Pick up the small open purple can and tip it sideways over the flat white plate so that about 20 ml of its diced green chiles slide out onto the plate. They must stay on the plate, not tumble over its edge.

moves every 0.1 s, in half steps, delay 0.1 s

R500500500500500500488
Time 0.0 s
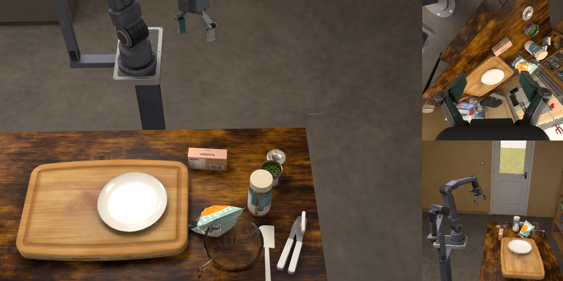C552 R488764554503595467577477440096e423717612

R505504493500504497500
R515512484502512493500
R524522473505520488500
R532526467505526485500
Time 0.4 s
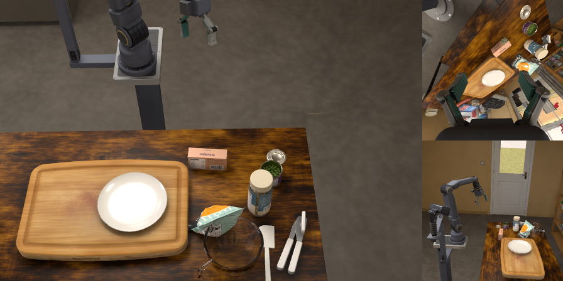C552 R490765551504595468572475435091e425717611

R535528461505530482500
R537530460507530481500
R537530460507530481500
R538530459504530480500
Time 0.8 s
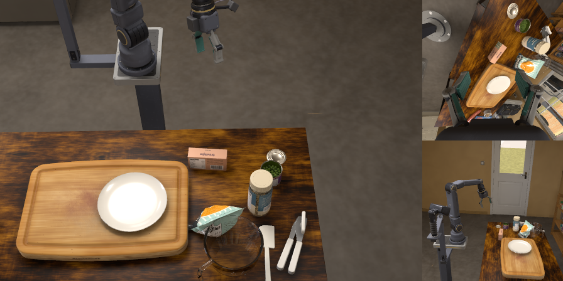C552 R498772543510595472552471420084e432715605

R538530459504530480500
R537530460507530481500
R537530460507530481500
R537530460505530482500
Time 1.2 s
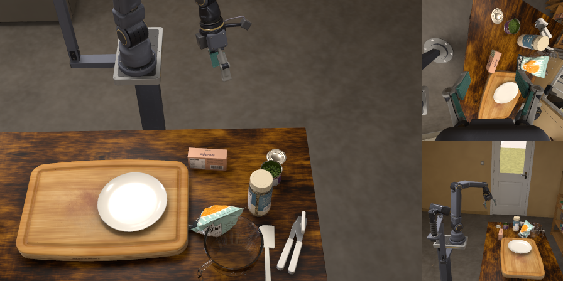C552 R506779533518595473527469409084e438715597

R538530459504530480500
R538530459506530479500
R538532459507530481500
R537532460505530482500
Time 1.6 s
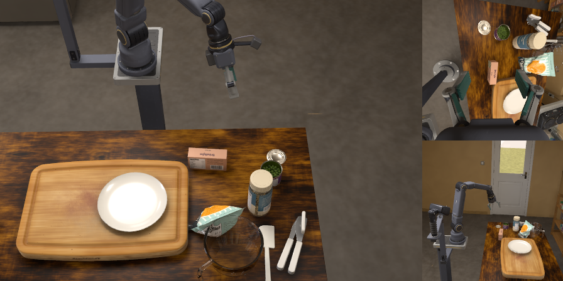C552 R515786524525593472500471404084e445716589

R537534460504532480500
R537536460506530479500
R535542461507530481500
R534548463505530482500
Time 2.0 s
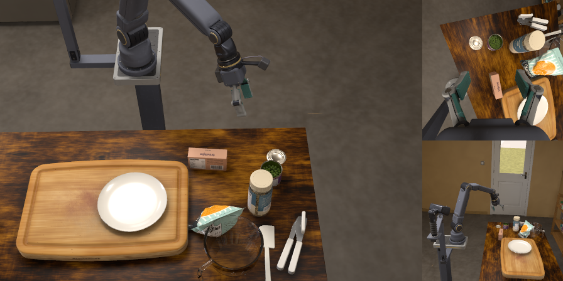C552 R523794515531590470473478406084e451719581

R533556465505530482500
R532562467505528482500
R529570469505528482500
R526578472504528483500
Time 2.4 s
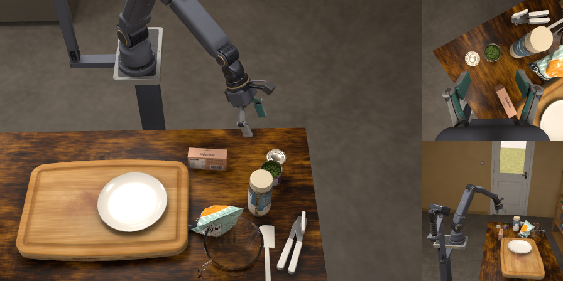C552 R530807507536587466450488414084e459724573

R524584476504524483500
R520586480504522486500
R514578485504518489500
R511564491502514490500
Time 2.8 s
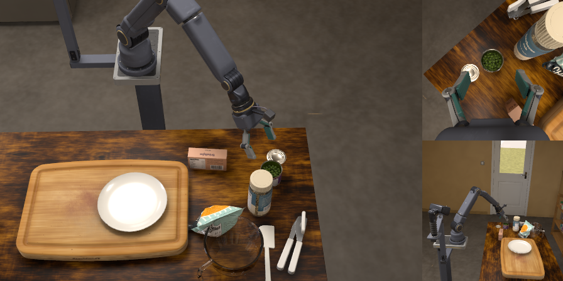C552 R535825502539584462434497425084e469731565

R506540495500508494500
R502516499
hold
hold
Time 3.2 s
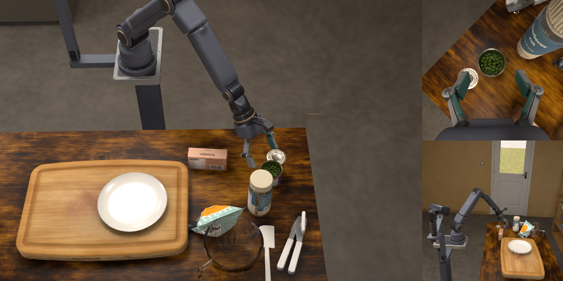C552 R536833501540583461430500428084e474736562

R502504499
R511520491
R521540482
R527554476
R529558475
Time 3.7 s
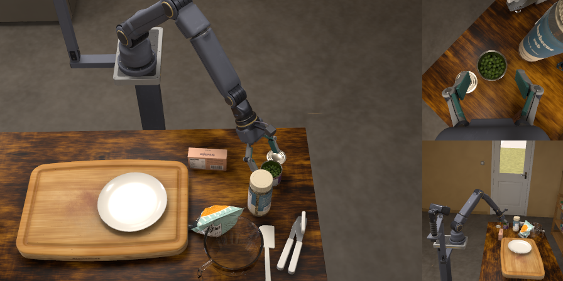C552 R538837498540583461430500428084e477739559

R524548479
R517534486
R509518492
hold
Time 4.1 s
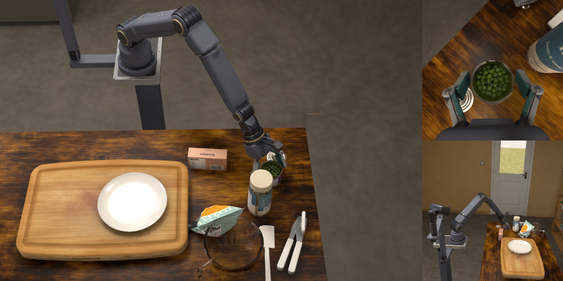C552 R544848494540583461430500428084e482749554

hold
R500498500500500500474
hold
hold
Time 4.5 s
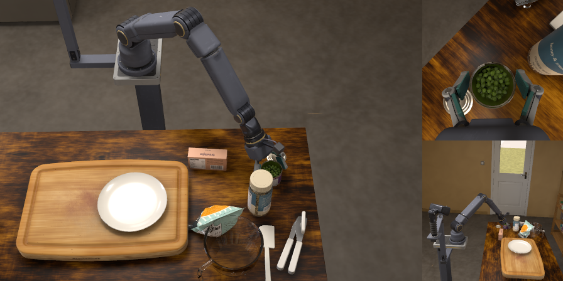C552 R544849493540583461430500428084e483750553

hold
hold
hold
hold
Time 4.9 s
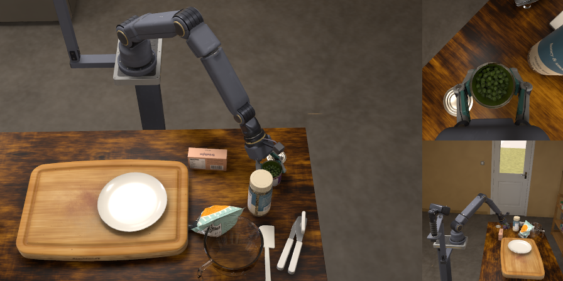C552 R544848493540583461430500428063e483749553

hold
R500500500500500500494
hold
hold
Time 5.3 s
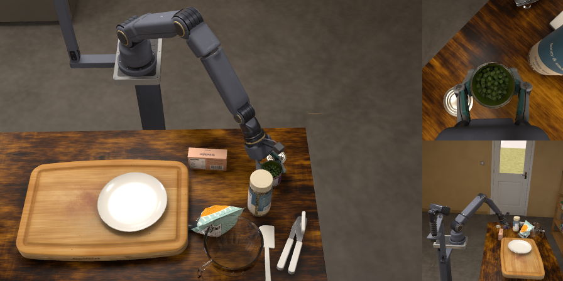C552 R544848493540583461430500428062e483749553

hold
hold
hold
R498480501
R497456500500498500500
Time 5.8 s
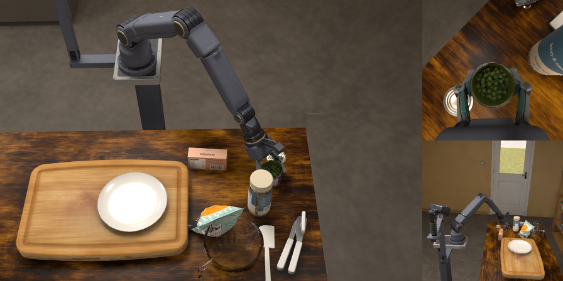C552 R544848493540583461430500428062e483749553

R496432498500496500500
R496414498500494500500
R493402498500494500500
R486400496501494502500
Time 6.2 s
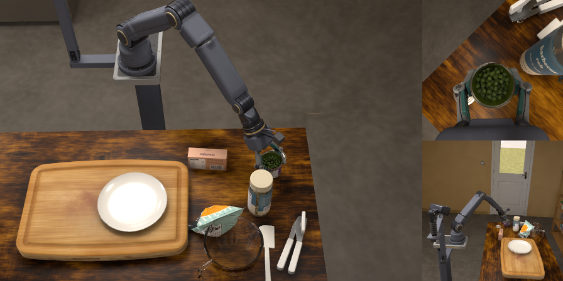C552 R543834493541583462432500426062e477742556

R476400494503492503500
R461408489503490503500
R441424485504488505500
R425440481505488509500
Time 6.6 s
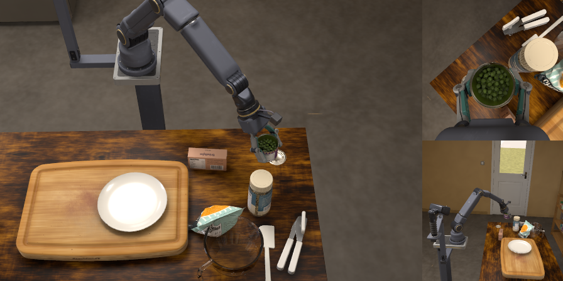C552 R537813492542584465437499422062e466733559

R414462477506488510500
R404480475508486512500e456488496
R401494475508486512500
R401498475506488513500
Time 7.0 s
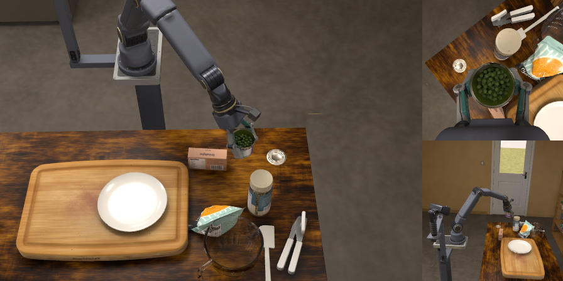C552 R519803488539588473445499416062e454728559

R401502475506488513500
R400504474508488515500
R400506474508488515500
R401506475507488517500
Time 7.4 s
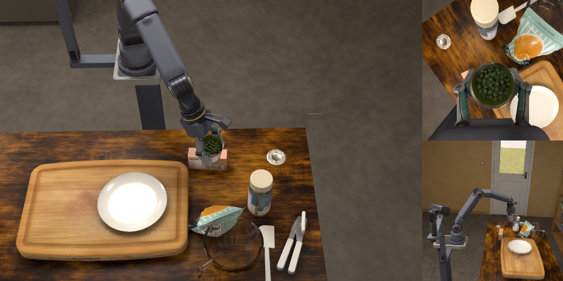C552 R496803482532593482454499411062e446728556

R404510478507488520500
R405514477508488522500
R411518477508488522500
R414520477508488525500
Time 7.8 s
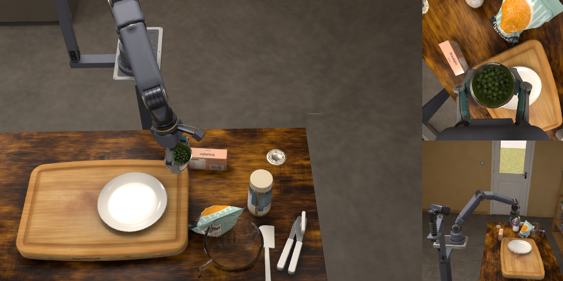C552 R474805477520597490463498407062e441731552

R418524479508488527500
R423526482508488530500
R430530484509490532500
R439532485509490532500
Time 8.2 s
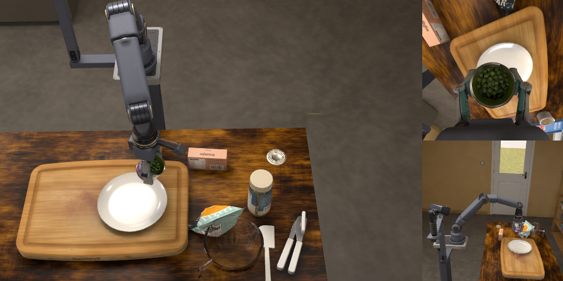C552 R456811473501600498472498404062e440736545

R443534486508490533500
R448534489508492533500
R454534490506492532500
R460532490505492530500
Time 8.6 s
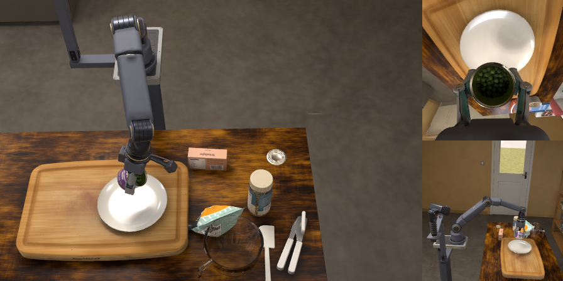C552 R443818470476597504479499402062e443743538

R467528492504494526500
R475520493503496519500
R488510495502496509500
hold
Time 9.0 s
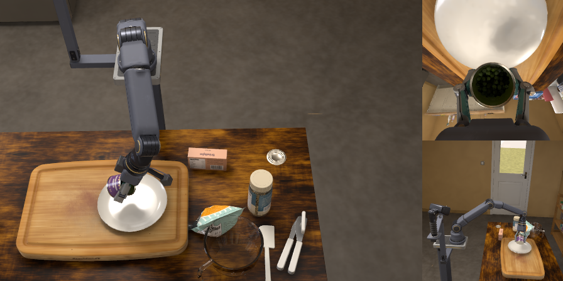C552 R435824468458591506484500401062e447749534

hold
hold
hold
hold
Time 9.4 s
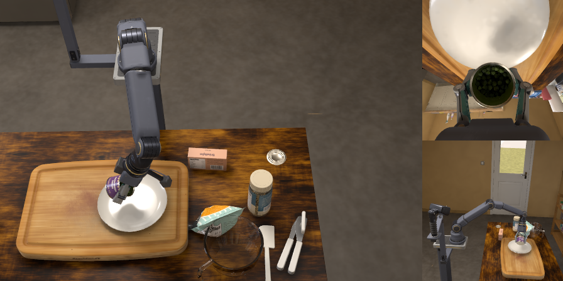C552 R435825468457590506485500401062e447750534

hold
hold
hold
hold
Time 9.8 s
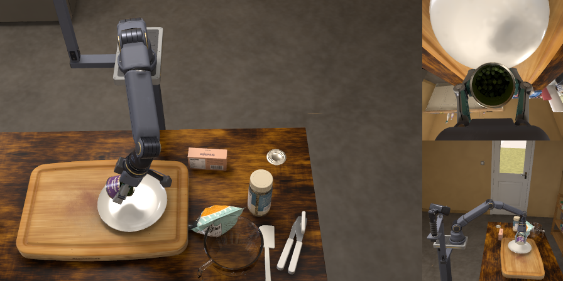C552 R435825468457590506485500401062e447750534

hold
hold
hold
hold
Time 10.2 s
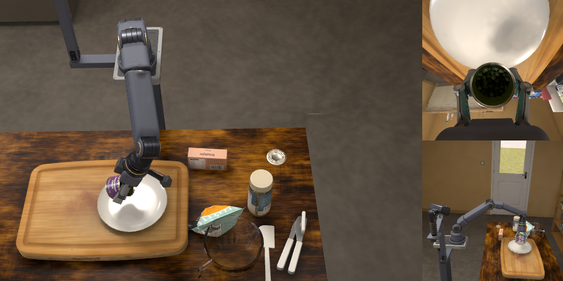C552 R435825468457590506485500401062e447750534

hold
hold
R507514502502500517500
R514528501505500533500
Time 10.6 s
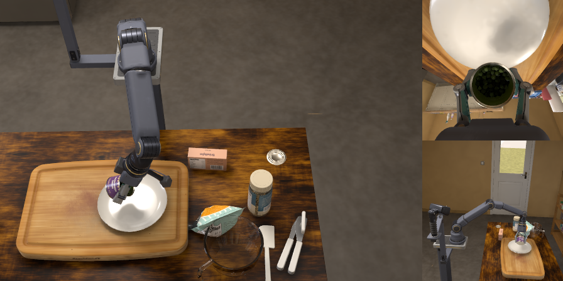C552 R435825468457590506485500401062e447750534

R518530500506500537500
R514524498505500536500
R511508498505500536500
R510496499505500536500
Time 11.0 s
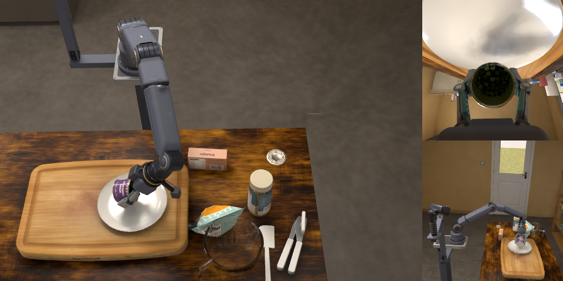C552 R438830468438578510485500401062e458761530

R507492499504500531500
R500492500502500527500
R489496502503500519500
R477498504504500510500
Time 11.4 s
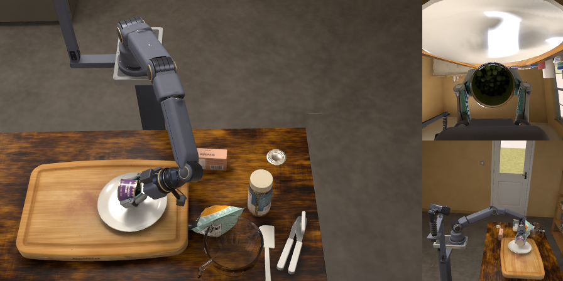C552 R439829468419558512485499401062e465771528

R464498505501500504500
R457498506
R453500507
R450502507500500497500
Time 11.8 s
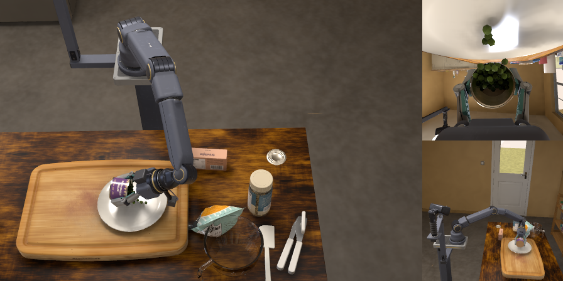C552 R433829468417554513485500401062e464769528

R448504508498500486500
R451504508496500471500
R460500506495500464500
R471494504495500464500
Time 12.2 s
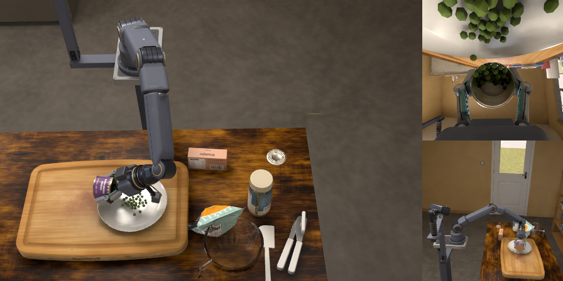C552 R421830471423563512485500401062e456760530

R481480503495500464500
R489468502495500464500
R496462501495500467500
R500462500495500470500
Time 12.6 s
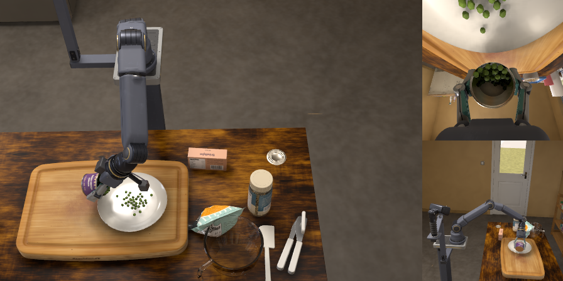C552 R416827471440580509485500401062e444749534

R502468499496500471500
R502478499497500479500
R502488499498500489500
hold
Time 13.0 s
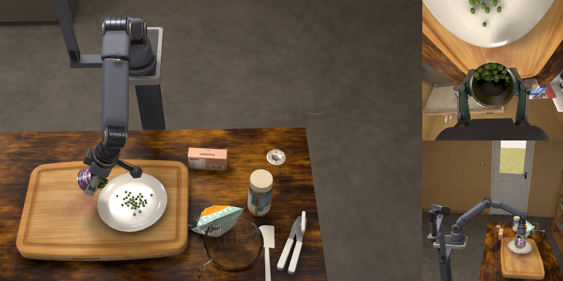C552 R416819471461592506485500401062e437742539

hold
R498500501
hold
hold
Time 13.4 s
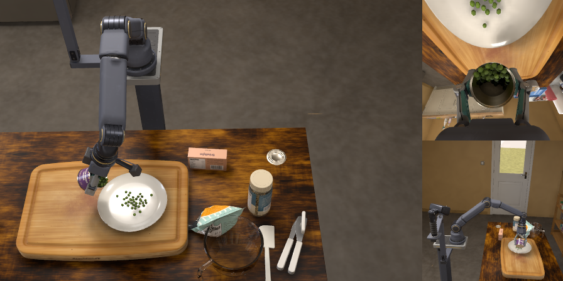C552 R416818471463593505485500401062e436742539

R510502499498504491500
R519504497496506480500
R526506496493506471500
R530506495491506468500
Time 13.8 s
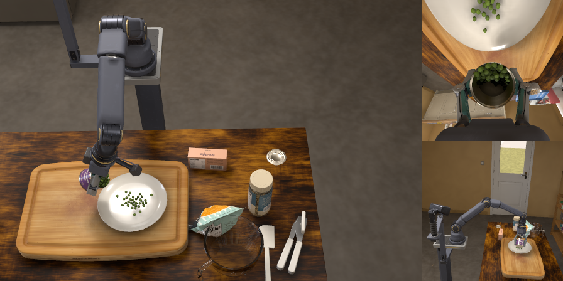C552 R418819471469595505483499401062e435742539

R533506495489508467500
R533504495491508465500
R533504495491508465500
R533506495490508464500
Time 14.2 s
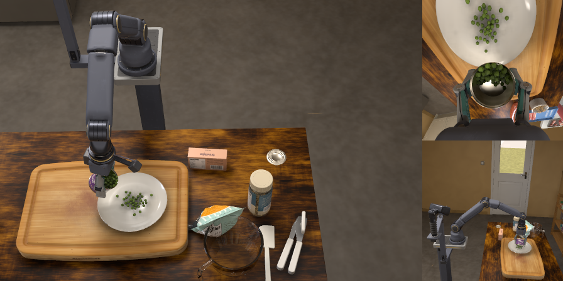C552 R425820470494600498477497403062e429740541

R533506495490508464500
R533504495491510465500
R533506495491508465500
R533510495491508465500
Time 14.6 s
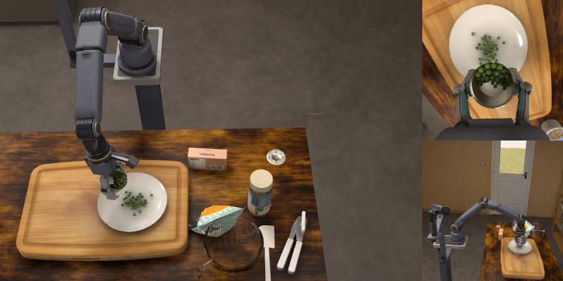C552 R433822469521597490469497405062e422739544

R533516495491508465500
R532524494492508467500
R527532495493506474500
R520540498494504481500
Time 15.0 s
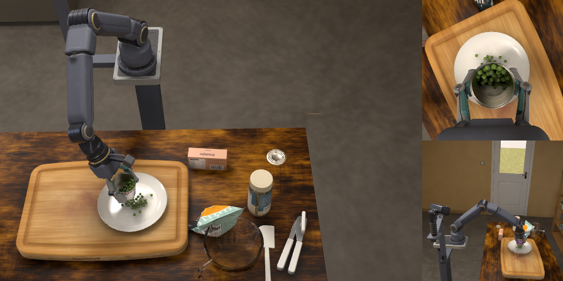C552 R440825467544588482463499407062e414741544

R511536498496502490500
R507528499499502496500
R511516501
R513504499
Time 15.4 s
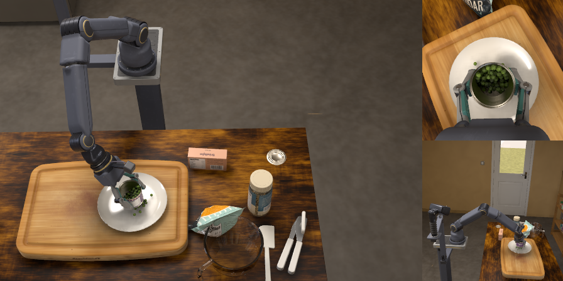C552 R443833467552583478461500408062e409745542

R514500501
R511500501
hold
R503498500
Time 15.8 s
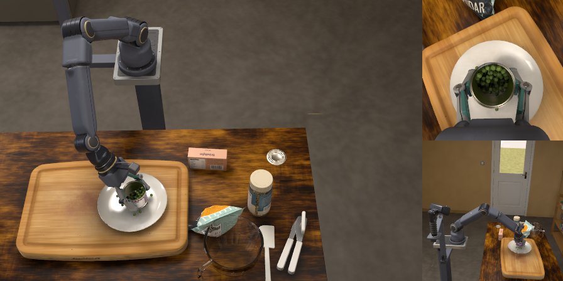C552 R446834467552583478461500408062e410745541

hold
hold
hold
R510480502
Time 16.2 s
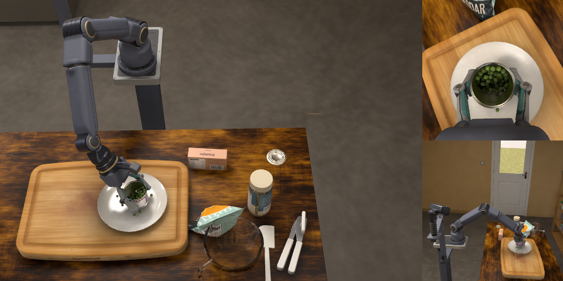C552 R447834467552583478461500408062e410745541

R522458507500502500500
R535440509500504500500
R545426511500504500500
R557422517500504500500
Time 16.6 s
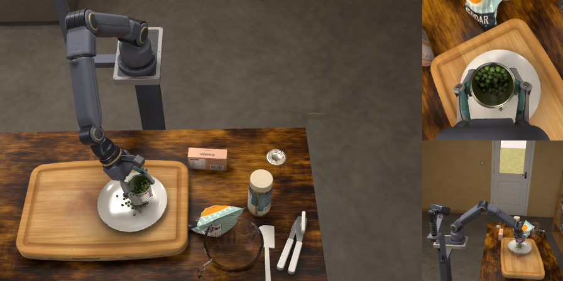C552 R451825468551583477459500409062e414740545

R565426520500506500500
R575436522500508500500
R582448524502508499500
R589462526502508499500
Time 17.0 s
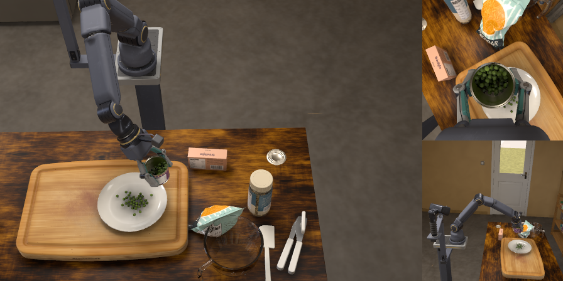C552 R463811471550583475455500411062e423731553

R595474526500508500500
R597486526499508498500
R599494528499508498500
R597498529500508500500
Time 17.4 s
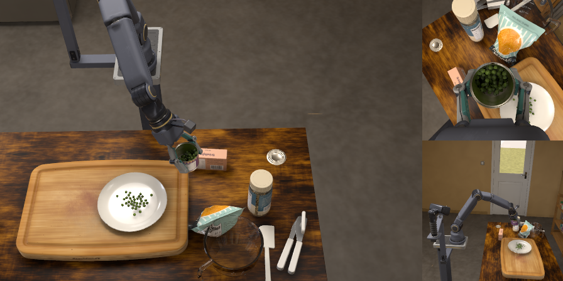C552 R486803478548583472449500414062e434727558

R597500529500510500500
R599500528500510500500
R599500528500508500500
R597506529500508500500
